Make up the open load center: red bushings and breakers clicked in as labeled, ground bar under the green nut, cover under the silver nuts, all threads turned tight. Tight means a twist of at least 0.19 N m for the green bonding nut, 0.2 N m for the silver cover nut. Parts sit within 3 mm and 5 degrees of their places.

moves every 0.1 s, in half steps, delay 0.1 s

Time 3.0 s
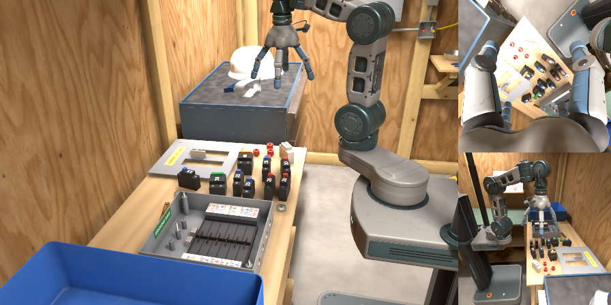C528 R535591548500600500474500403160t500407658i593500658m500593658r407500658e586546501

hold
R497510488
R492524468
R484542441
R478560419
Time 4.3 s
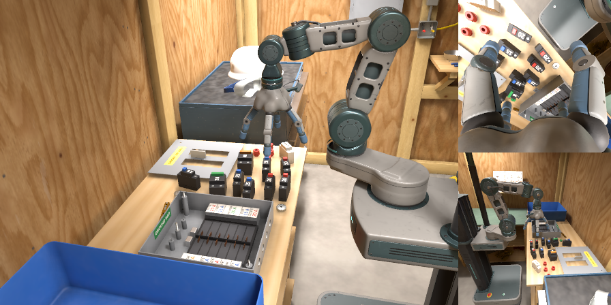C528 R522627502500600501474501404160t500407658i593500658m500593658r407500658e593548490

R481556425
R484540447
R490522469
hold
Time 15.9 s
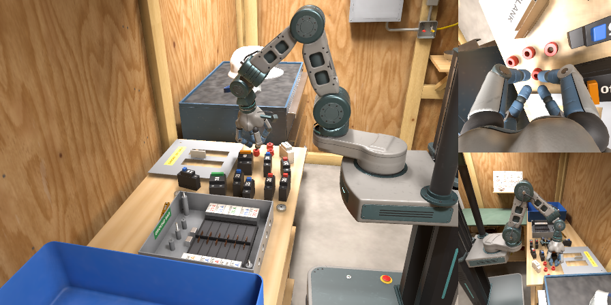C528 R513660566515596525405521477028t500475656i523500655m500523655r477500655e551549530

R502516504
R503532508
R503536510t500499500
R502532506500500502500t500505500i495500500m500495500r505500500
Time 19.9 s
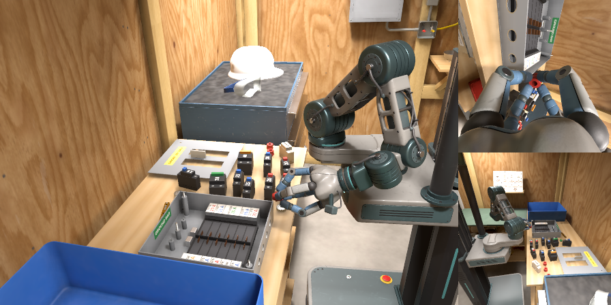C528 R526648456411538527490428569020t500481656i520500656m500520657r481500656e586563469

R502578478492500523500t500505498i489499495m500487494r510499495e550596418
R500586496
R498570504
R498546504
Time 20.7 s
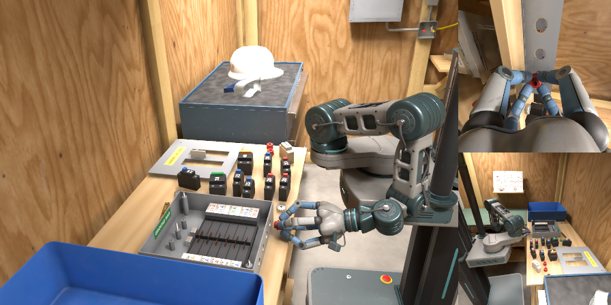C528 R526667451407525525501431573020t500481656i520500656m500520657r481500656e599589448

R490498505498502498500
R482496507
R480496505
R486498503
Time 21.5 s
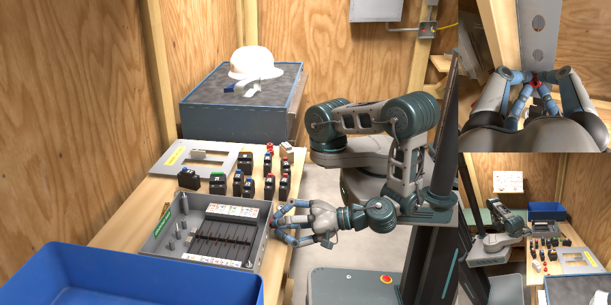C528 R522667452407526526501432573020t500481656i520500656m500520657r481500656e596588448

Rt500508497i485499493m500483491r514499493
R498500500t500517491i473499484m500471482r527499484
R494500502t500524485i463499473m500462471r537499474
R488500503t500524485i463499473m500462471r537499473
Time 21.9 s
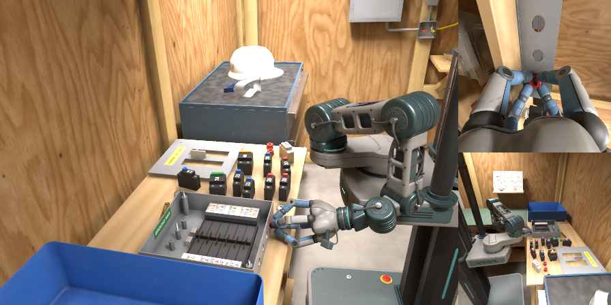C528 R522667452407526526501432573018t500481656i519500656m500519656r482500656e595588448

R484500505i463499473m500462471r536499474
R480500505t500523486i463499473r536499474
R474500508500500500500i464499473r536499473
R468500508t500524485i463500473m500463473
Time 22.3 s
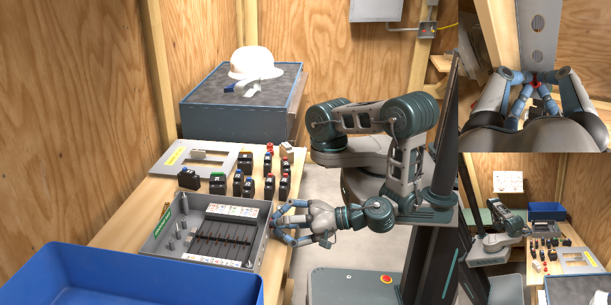C528 R521667453407527526501432573017t500482656i519500656m500519656r482500656e594588447

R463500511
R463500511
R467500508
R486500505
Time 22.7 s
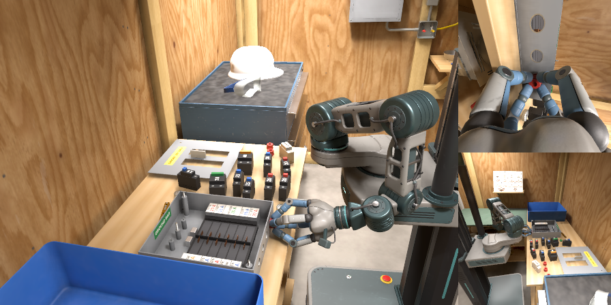C528 R521667453407527525500432573017t500482655i518500655m500518656r481500655e594588448

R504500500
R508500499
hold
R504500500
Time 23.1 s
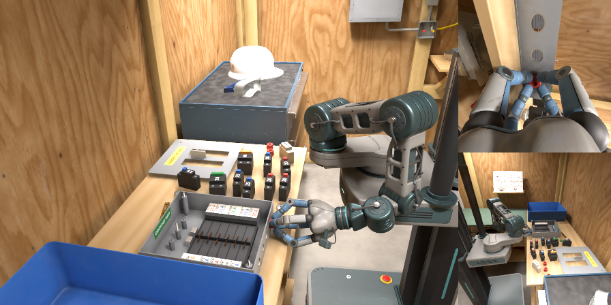C528 R521667453407527526501432573017t500482655i519500656m500519656r482500655e595588448

hold
Rt500519489i471500481m500470481r528500482
Rt500506497i489500495m500489495r510500495
R502500500t500499500i501500500m500501500r499500500
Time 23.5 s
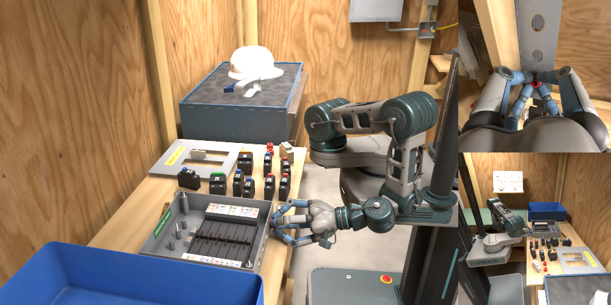C528 R521667453407526526501432573018t500482655i519500656m500519656r482500655e595588448

R504500498t500497500i503500500m500503500r497500500
R510498497t500497500
R526496494m500501499
R539490489t500499500
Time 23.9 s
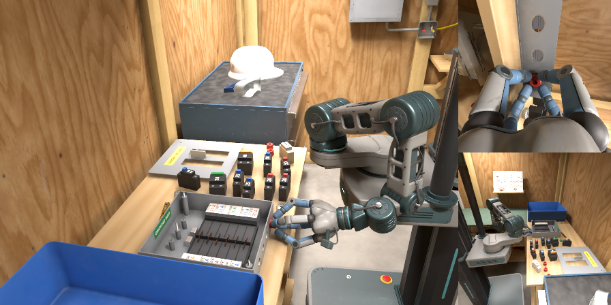C528 R523666452407526526501432573024t500479656i522500656m500522656r479500656e595588448

R533464492t500498501i503500501m500502501r497500501
R516440501500500494500t500497501m500503501r496500501
R504434528496500474500t500496501i504500501m500504501
R496440554491500455500t500497501r497500501e417368636
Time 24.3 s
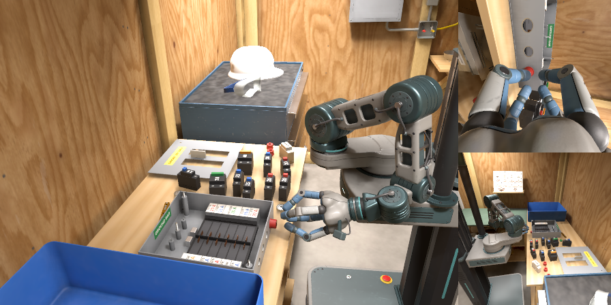C528 R529658451408531525497432574028t500476656i524500657m500524657r477500656e598580452

R493454571488500443500r498500501e400370673
R493468575488500437500e403392687
R494480565488500443500
R494486559489500451500t500499500i501500500m500501500r498500500
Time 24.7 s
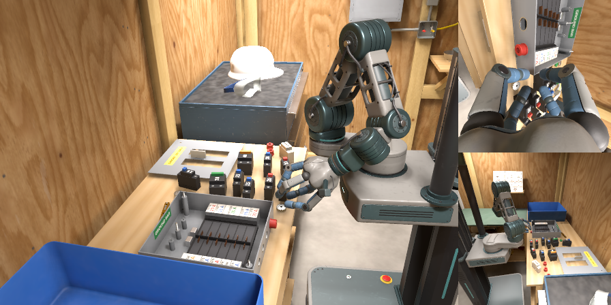C528 R528650466430568520471446579033t500474657i526500657m500526657r474500657e579554487

R493492573488500445500
R493490599487500435500e509482680
R490488621485498435500e555494655
R491488627486496443500i501500500
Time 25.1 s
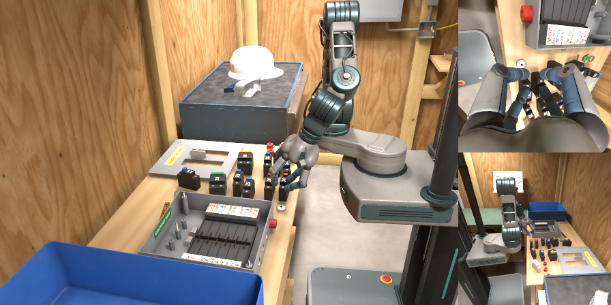C528 R528649484465593513452471583035t500473657i527500657m500527657r473500657e573546523

R491494627489496455500
R491498629492498465500
R493500631492498470500
R493502631494498474500
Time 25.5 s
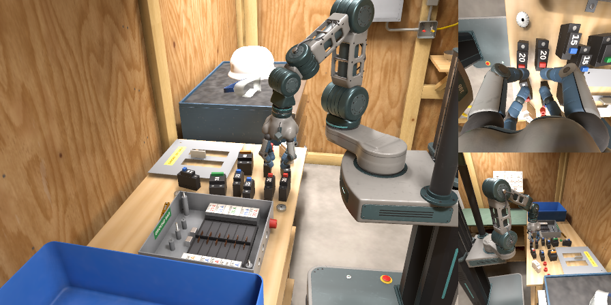C528 R527648512496600504444495583035t500473657i528500657m500527657r473500657e585546538

R493504629496496476500
R493504629496496476500t500499500m500501500
R493506631496498478500
R493510629496498478500
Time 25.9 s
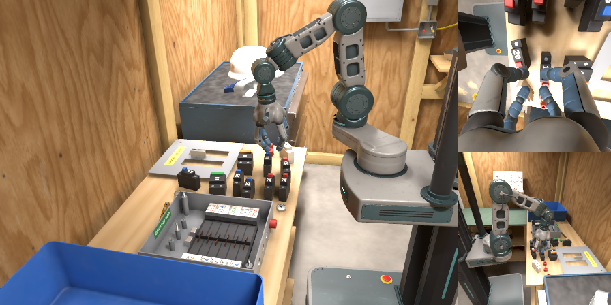C528 R527648540514599499442509581036t500472657i528500657m500527657r473500657e581547540

R494524619496498478500
R493542605497498482500e431536545
R495550569499498488500e446534536
R498548530
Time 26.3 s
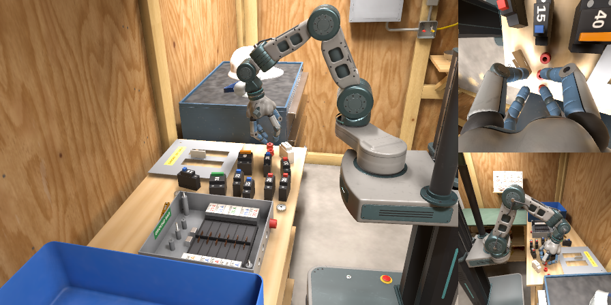C528 R526654565528596494443521580037t500472657i528500657m500528657r473500657e567552549

R498532506
hold
hold
hold
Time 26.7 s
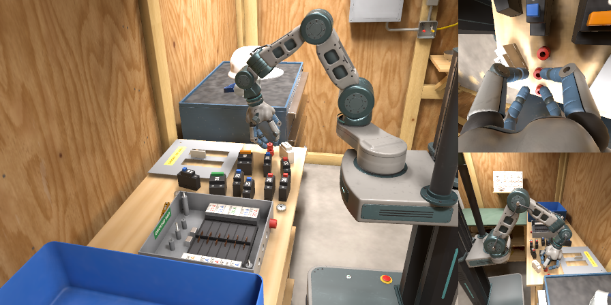C528 R526660567529596495443521580037t500472657i528500657m500528657r473500657e563555552

hold
hold
R500518498
R500534498
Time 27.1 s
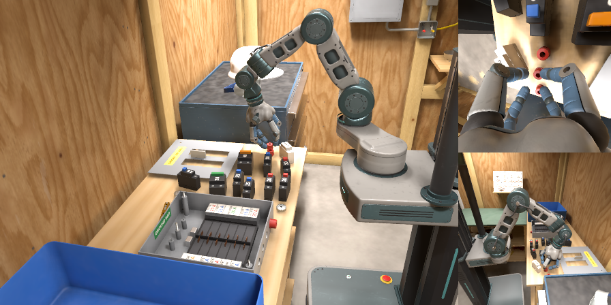C528 R526660567529596496443521580037t500472657i528500657m500528657r473500657e563555552

R502538498
R504532500500498500500t500505500i495500500m500495500r505500500
R504520500t500511500i489500500m500489500r511500500
R502508500t500511500i489500500m500489500
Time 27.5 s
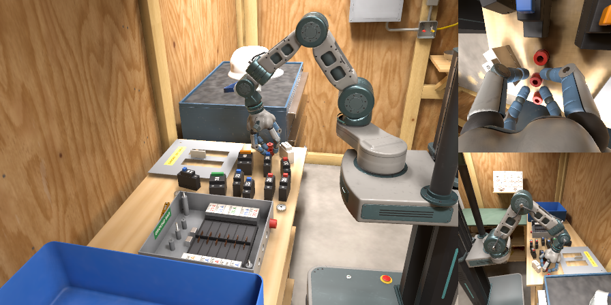C528 R527668566529595496443521579033t500474657i526500657m500526657r474500657e559557553

Rt500502499i497500499m500498499r502500499
Rt500503498i494500497m500494497r506500497
Rt500507496i488500494m500488494r511500494
Rt500508496i487500494m500487494r513500494
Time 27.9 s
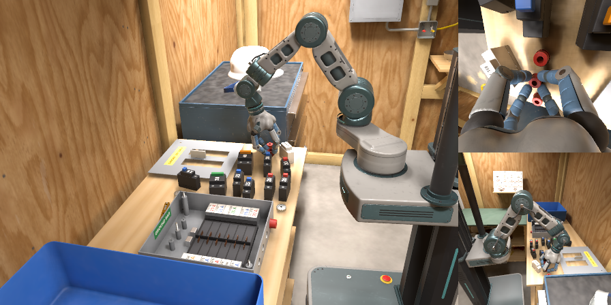C528 R527668566529596496442521579022t500480657i520500657m500521657r480500657e559558553

R500496500
R500474500
R500450496
R499426484502502502500
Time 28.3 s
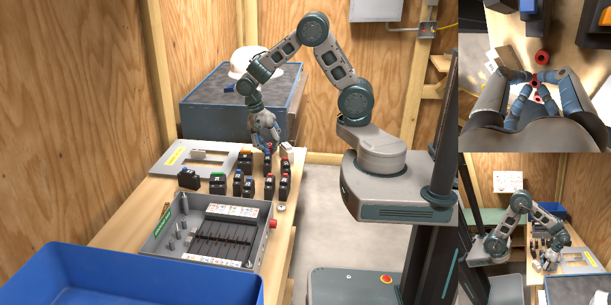C528 R527664566529596496443521579020t500481656i520500657m500520657r481500657e560557552

R498414466502502504500
R499430432503500510500
R499454400503500516500
R500472380505502518500
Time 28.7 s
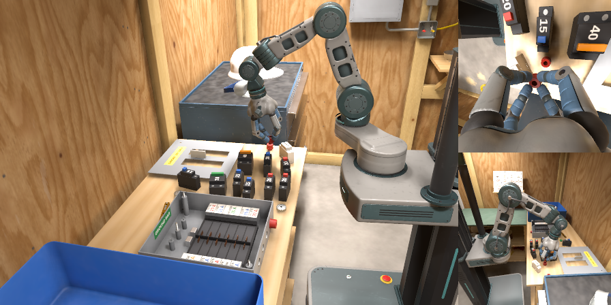C528 R526649556523597498442515580020t500481656i520500657m500520657r481500656e571550547

R499482374505504518500
R499486372503504520500
R499486372503502520500
R501486372503502520500
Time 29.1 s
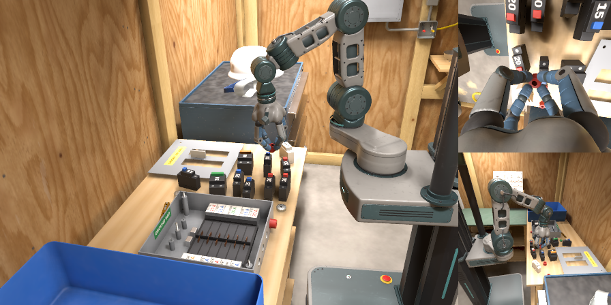C528 R526645529509600502442503582020t500481656i520500657m500520657r481500656e582546539

R499488370503502520500
R499486372501502520500
R499486372502502522500
R499486374504502524500
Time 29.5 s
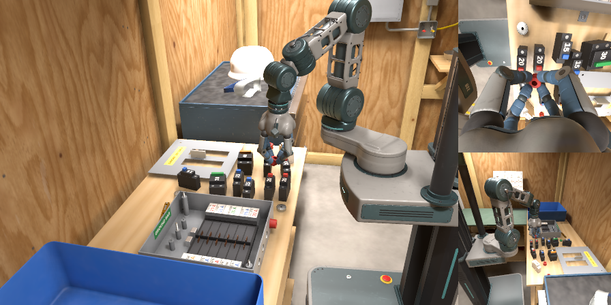C528 R525642501493600505444492582020t500481656i520500657m500520657r481500656e582546536

R499490374506502528500e454500447
R501496374509504543500e454502419
R505502377512504561500e464508380
R504506383515502573500e480514335
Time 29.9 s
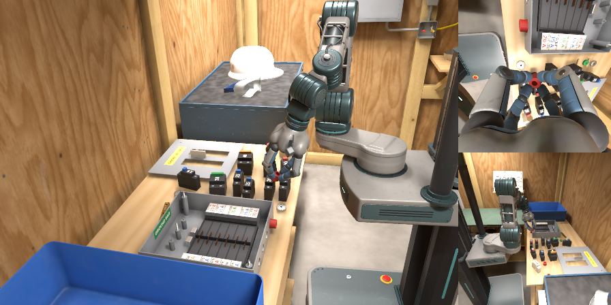C528 R524640474467594512451472583020t500481656i520500657m500520657r481500656e573546525

R503510394518500579500t500506498i488500494e512528293
R503512400516500583500e554554268
R503518402516500581500e587580257
R502540416515500571500e601608274
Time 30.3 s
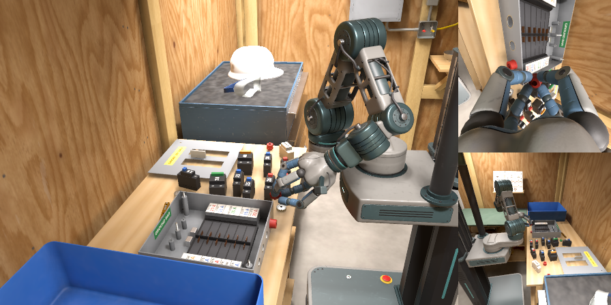C528 R523642451422559522478441578020t500481657i520500657m500520657r481500657e574552484

R501564432512500557500e595634309
R499588462506500536500e569628371
R497602490503498514500
R496588502
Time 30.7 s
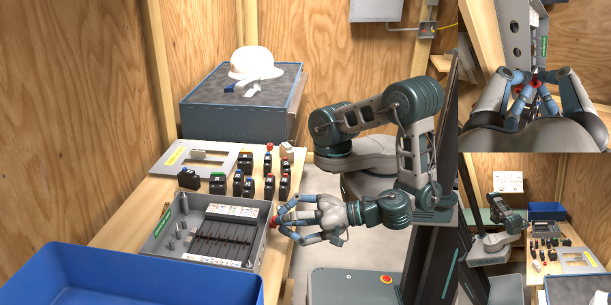C528 R524656439407526525501432573020t500481657i520500657m500520657r481500657e593577443

R498560504
R500532502500500498500
hold
hold
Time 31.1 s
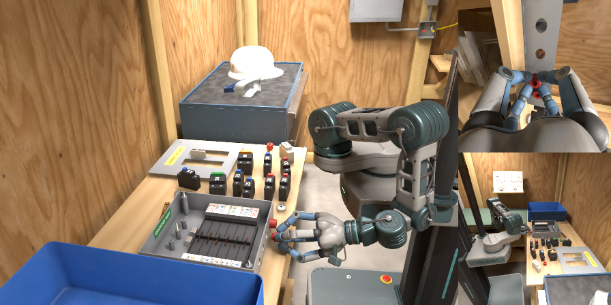C528 R523667439407526525501432573020t500481657i520500657m500520657r481500657e596590438

hold
R490498503
R480496505500502500500
R478496508
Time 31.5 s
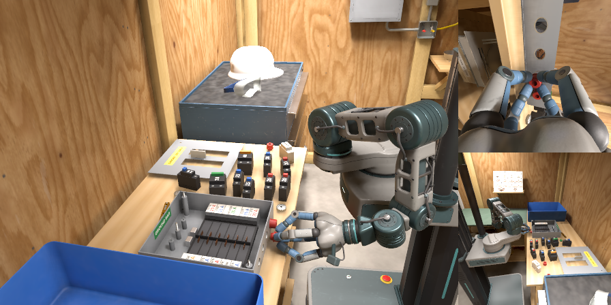C528 R522667439407526525500432573020t500481657i520500657m500520657r481500657e595590438

R484498505
R492500503
hold
hold
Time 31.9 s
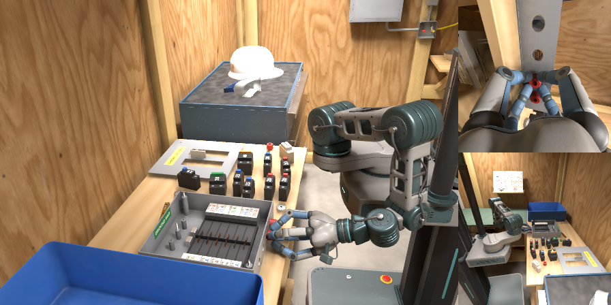C528 R519667440407526526501432573020t500481657i520500657m500520657r481500657e592589438

hold
R496500502t500513493i478500487m500478487r521500488
R492500503t500522487i465500476m500466477r534500477
R488500503t500525484i462500471m500462472r538500472
R484500505t500524485
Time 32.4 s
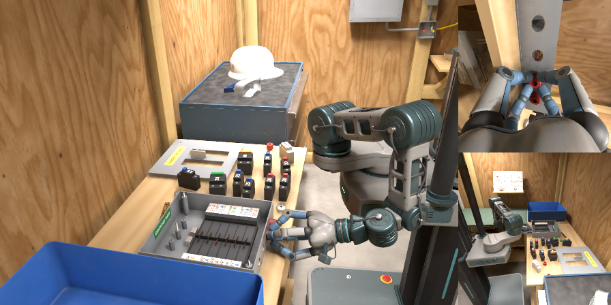C528 R518667440407526526501432573018t500482656i519500656m500519656r481500656e592590438

R478500508
R472500508
R467500510t500524485i463500473
R463500511
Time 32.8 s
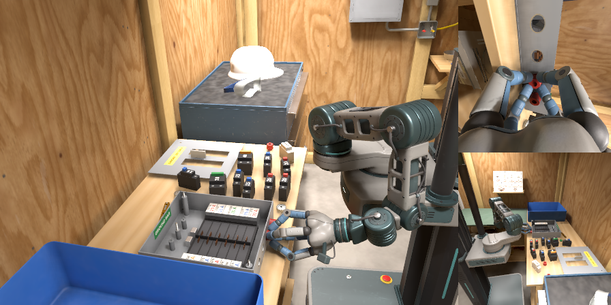C528 R518667441407527525500432573018t500482655i518500656m500519656r481500656e591589438

R463500511
R467500510
R484500505
R504500500
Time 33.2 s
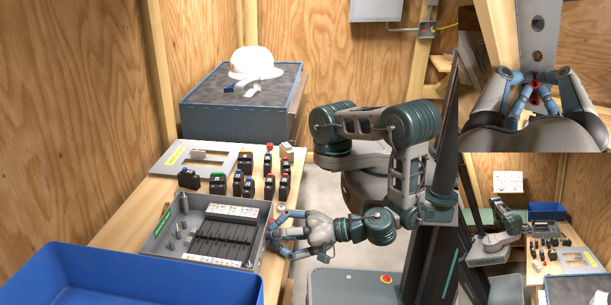C528 R518667441407527525500432573018t500482655i518500656m500519656r481500656e591589438

R506500500
R504500500
hold
R502500500
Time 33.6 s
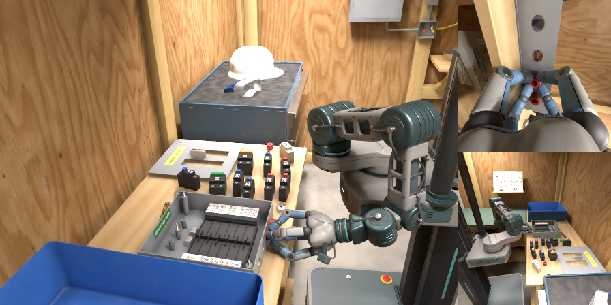C528 R518667441407527526501432573017t500482655i518500656m500519656r482500656e591589438

R504500500
hold
hold
hold
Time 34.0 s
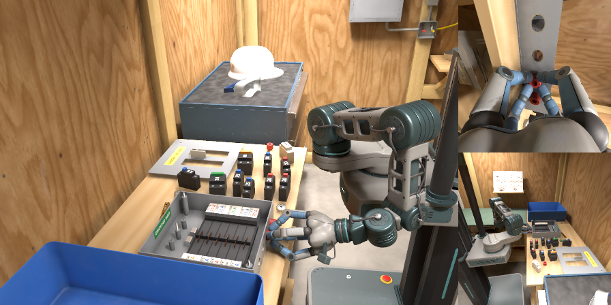C528 R518667441407526526501432573017t500482655i518500656m500519656r482500656e591590438

Rt500513493i479500488m500479488r520500488
R504500500t500499500i500500499m500499500r499500500
R506500500t500498500i502500500m500502500r498500500
R510500497t500497500i503500500m500503500r497500500
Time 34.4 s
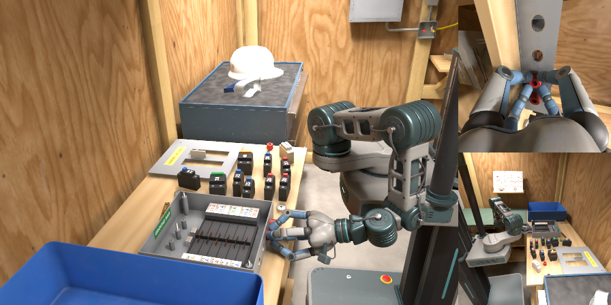C528 R518667441407526526501432573020t500481656i520500657m500520657r480500656e591590438

R528496492m500502499
R541490489r498500500
R533466492t500498500i502500500m500502500r497500500
R516444501500500496500t500497501i503500501m500503501r497500501
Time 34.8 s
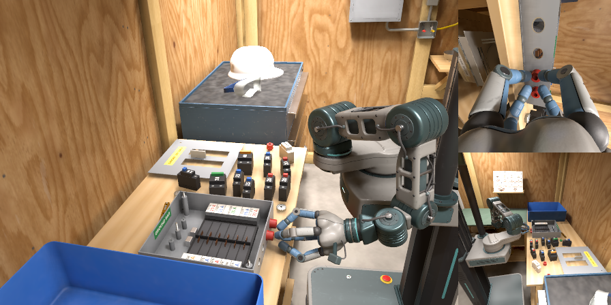C528 R524665439407526525501432573025t500478656i522500656m500523656r478500656e595589438

R504436528495500480500t500496502i503500501r497500501
R498438556489502461500i503500501m500503501r497500501
R496452582486502443500t500498501e402360677
R494468591484502437500e400386711
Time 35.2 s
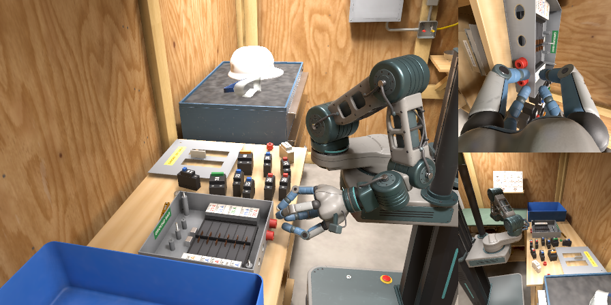C528 R525652447415546524487437577032t500475657i525500657m500525657r475500657e589568454

R496478581484500445500
R499486566487500455500t500499500i501500500
R497492568489502453500
R494490589486502445500r499500500
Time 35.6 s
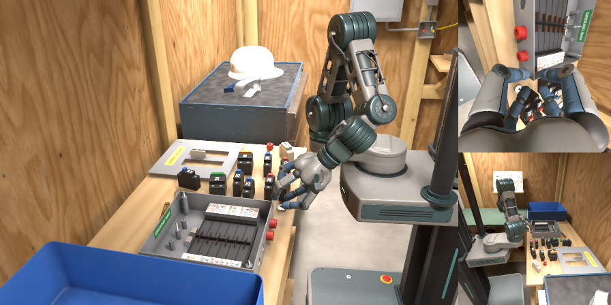C528 R526649463440578516465456582033t500474657i526500657m500526657r474500657e572550494

R494488613484502441500
R497490623486502445500e554496643
R495492625487500453500e569500595
R495494629489500461500t500499500i501500500m500501500
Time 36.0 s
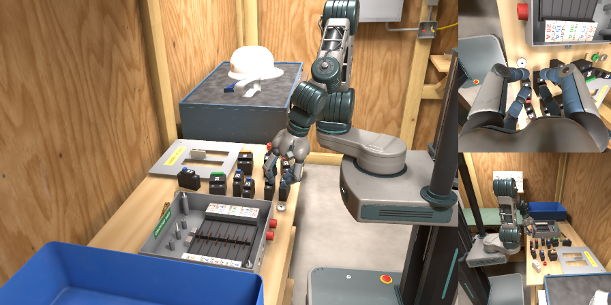C528 R526648487476597507453482586034t500473657i527500657m500526657r473500657e575546528

R495498627492500470500
R497502627494502476500
R499500628495502480500
R497500629497500482500
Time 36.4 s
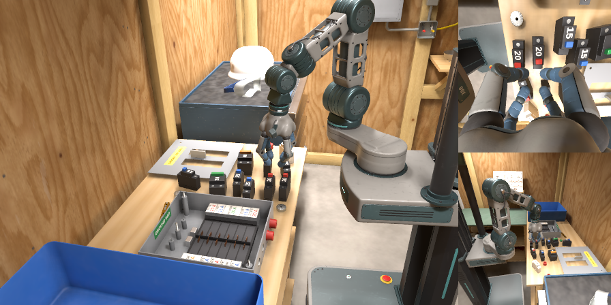C528 R526647514496600501451498587035t500472657i527500657m500527657r473500657e585546538

R497502627497500482500
R497502625497500482500m500501500r499500500
R497502627497500482500
R499502626497500480500
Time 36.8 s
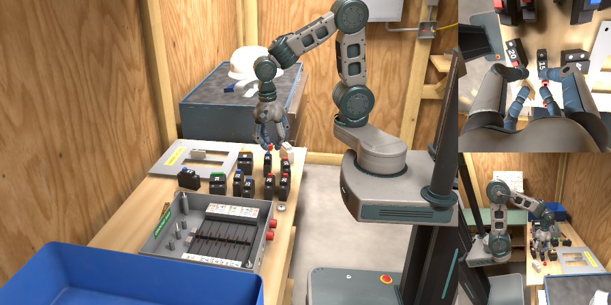C528 R526648542510599497451508587036t500472657i528500657m500527657r473500657e583546541

R499506626497500480500
R497512623499500482500
R496528611499500484500e441536550
R496544592499500486500
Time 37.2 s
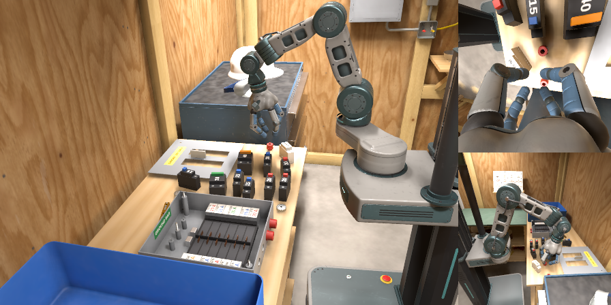C528 R527649569523597493453518586036t500472657i528500657m500528657r472500657e572550550

R498550556
R498546522
R498526502504500500500
hold
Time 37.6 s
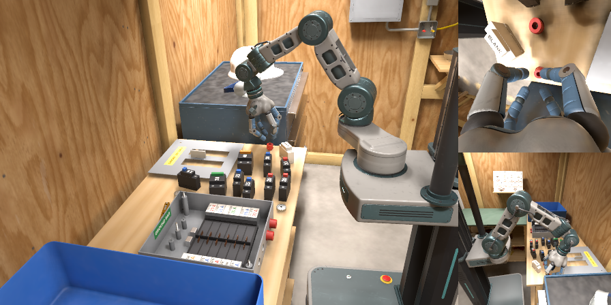C528 R527659580528596492454521586036t500472657i528500657m500528657r472500657e563557558

hold
R498500498
R498504500
R500518498
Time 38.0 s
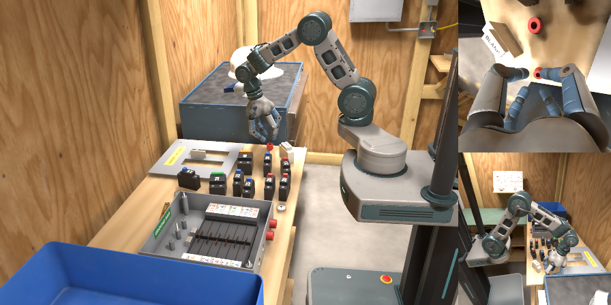C528 R527659579528596492454520586036t500472657i528500657m500528657r472500657e562557558

R502534498500498500500
R504540498
R504534498t500506500i494500500m500495500r505500500
R504520500t500512500i488500500m500489500r511500500
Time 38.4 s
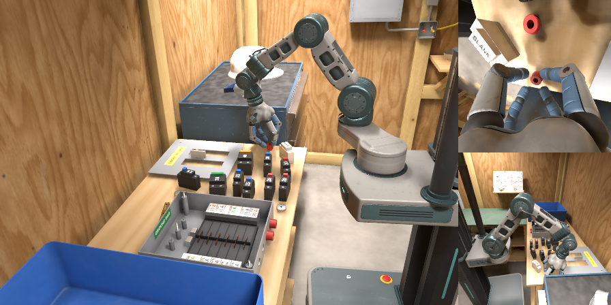C528 R527666579529596493453521586036t500472657i527500657m500528657r472500657e560559559

R500508500m500489500r511500500
R500502500t500502499i497500499m500497499r503500499
Rt500503497i493500496m500494496r506500496
Rt500507495i488500493m500488493r511500493
